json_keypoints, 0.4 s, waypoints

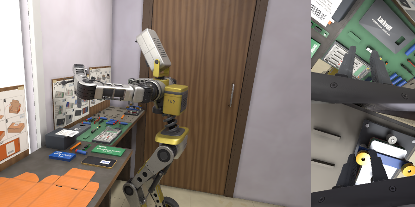R 493 -441 67, 0 0 -100, -72 -69 0, 25. L 440 280 202, 0 0 -100, 65 -76 0, 27. Base. Camera -417 1194 515, 36 -90 -23, -92 -39 7
{"right": {"points": [493.2, -440.3, 186.9, 509.0, -425.0, 66.8, 476.8, -456.2, 66.9]}, "left": {"points": [440.1, 280.1, 321.8, 455.2, 262.3, 201.8, 424.9, 298.2, 201.8]}, "base": [0.0, 0.0, 0.000]}

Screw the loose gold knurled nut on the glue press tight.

{"right": {"points": [494.1, -439.7, 186.9, 511.5, -441.2, 66.8, 475.5, -438.2, 67.0]}, "left": {"points": [440.2, 280.0, 321.9, 455.3, 262.2, 201.9, 425.1, 298.1, 202.0]}}
